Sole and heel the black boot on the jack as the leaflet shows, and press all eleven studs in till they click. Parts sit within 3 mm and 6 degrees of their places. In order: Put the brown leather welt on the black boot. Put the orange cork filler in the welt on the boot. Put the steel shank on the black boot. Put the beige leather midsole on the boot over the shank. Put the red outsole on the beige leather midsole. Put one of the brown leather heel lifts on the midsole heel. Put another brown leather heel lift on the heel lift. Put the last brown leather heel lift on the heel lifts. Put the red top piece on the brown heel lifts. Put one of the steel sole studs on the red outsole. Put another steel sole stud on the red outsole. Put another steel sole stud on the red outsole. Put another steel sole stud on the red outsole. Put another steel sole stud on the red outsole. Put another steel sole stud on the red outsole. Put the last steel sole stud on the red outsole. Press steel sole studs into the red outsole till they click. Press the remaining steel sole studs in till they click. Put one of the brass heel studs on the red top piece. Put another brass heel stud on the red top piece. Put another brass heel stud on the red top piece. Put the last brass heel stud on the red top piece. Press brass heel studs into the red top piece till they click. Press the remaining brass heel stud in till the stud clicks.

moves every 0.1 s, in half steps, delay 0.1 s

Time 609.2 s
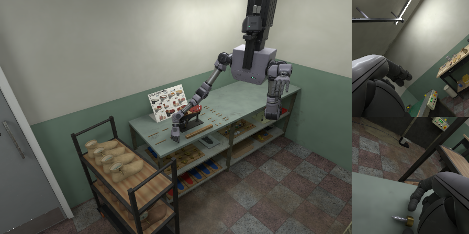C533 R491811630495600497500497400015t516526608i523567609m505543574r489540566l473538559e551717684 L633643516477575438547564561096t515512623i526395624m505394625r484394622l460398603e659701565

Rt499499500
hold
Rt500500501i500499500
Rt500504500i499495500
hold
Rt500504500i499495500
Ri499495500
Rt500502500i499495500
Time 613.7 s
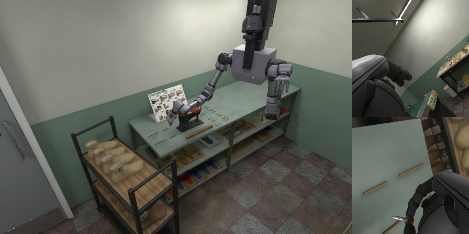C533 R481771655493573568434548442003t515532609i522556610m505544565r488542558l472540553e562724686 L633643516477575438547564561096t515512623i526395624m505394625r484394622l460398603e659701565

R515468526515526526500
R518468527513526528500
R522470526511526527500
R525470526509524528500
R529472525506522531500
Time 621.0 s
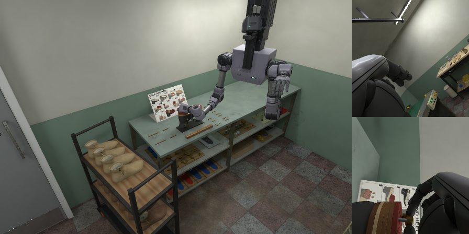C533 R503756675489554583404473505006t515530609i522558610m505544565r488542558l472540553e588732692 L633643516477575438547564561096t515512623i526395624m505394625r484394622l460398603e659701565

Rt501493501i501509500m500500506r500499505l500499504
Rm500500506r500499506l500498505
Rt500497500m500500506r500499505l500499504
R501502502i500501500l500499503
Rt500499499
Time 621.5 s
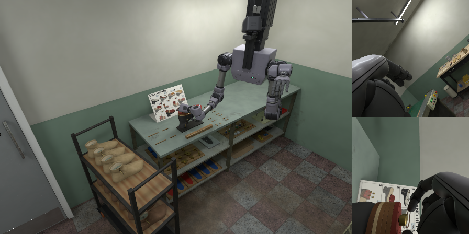C533 R503756675489554583404473505017t515524609i523567610m505544572r489540565l473538558e588732692 L633643516477575438547564561096t515512623i526395624m505394625r484394622l460398603e659701565

Rm500500501r500500501
R501500502m500500501
R500492500
R502482499
R504468499
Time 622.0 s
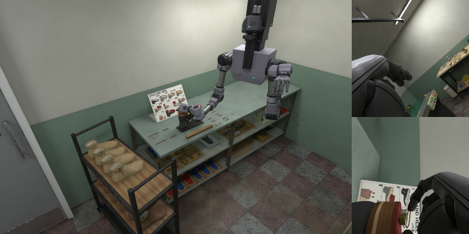C533 R503756675489554583404473505017t515524608i523568610m505543574r489540566l473537559e588732692 L633643516477575438547564561096t515512623i526395624m505394625r484394622l460398603e659701565

R508460504t500501501
R510460510t500502501
R510468513t500502500
R506482508
hold
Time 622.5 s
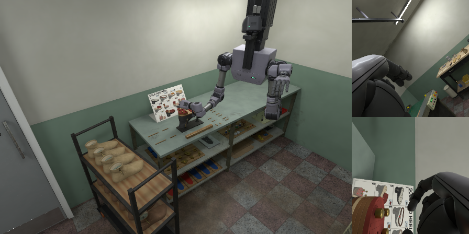C533 R505747676489555583404473505016t515525609i523568610m505543574r489540566l473537559e589732694 L633643516477575438547564561096t515512623i526395624m505394625r484394622l460398603e659701565

R500498500
hold
R500500500498500501500t500497500i500502500
R500498500488502504500t500494501i501506500
R504496502476502508500t500491500i501509500
R508490504461502512500t500489504i501511504
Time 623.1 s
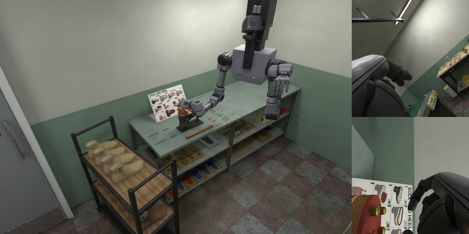C533 R506746677488557582404472506019t515523608i523570610m505543574r489540566l473537559e589732695 L633643516477575438547564561096t515512623i526395624m505394625r484394622l460398603e659701565

R514488505452502516500t500489508i501510508
R521484504442504519500t500491511i501510511
R526486505436504521500
R526490505436504521500
R522494506442504519500t500498502
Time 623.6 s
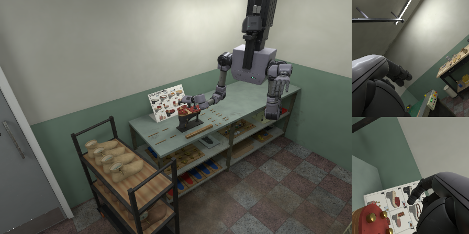C533 R510744676478587545410464525042t515508620i524587621m505543574r489540566l473537559e598731707 L633643516477575438547564561096t515512623i526395624m505394625r484394622l460398603e659701565

R516496505451502518500t500499500
R511498504460502513500t500499500
R505500504472502509500
R501500502482502506500
R501500502492500503500
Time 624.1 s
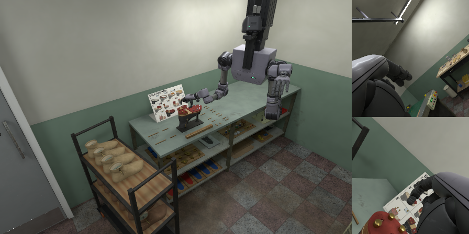C533 R513744676468594512415466540043t515507620i524587622m505543574r489540566l473537559e603729718 L633643516477575438547564561096t515512623i526395624m505394625r484394622l460398603e659701565

hold
hold
hold
Ri500501500
Rt519505502i501511500m500500508r500500502
Rt544532496i503527496m500514535r500500519l500499508
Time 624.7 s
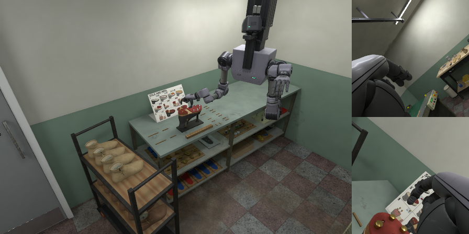C533 R513744676467594509415466541044t516507621i524587622m505543574r489540566l473537559e604729719 L633643516477575438547564561096t515512623i526395624m505394625r484394622l460398603e659701565

Rt554558480i505543485m500559550r498530550l498511532
Rt535576462i504538482m500602523r494582544l490550543
Rt501569457i503528481m500591496r491601512l484579522
Rt482545471r493577482l485573494
Rt486518489m500513490
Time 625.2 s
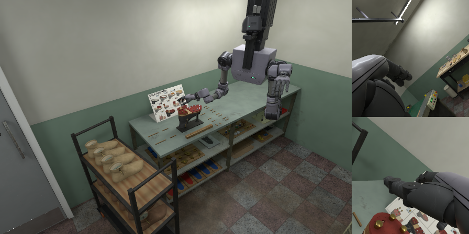C533 R513744676467594509415466541038t575582588i529635605m505635617r483612619l465581605e603729720 L633643516477575438547564561096t515512623i526395624m505394625r484394622l460398603e659701565

Rt495499503i499489511m500493505r499506494
Rt496484511i495458527m500453519r503472517l502493506
Rt486470513i492426527m500410499r507422514l510455517
Rt474460506i492420513m500412466r508403477l516423495
Rt468460496m500445450r505429450l514430467
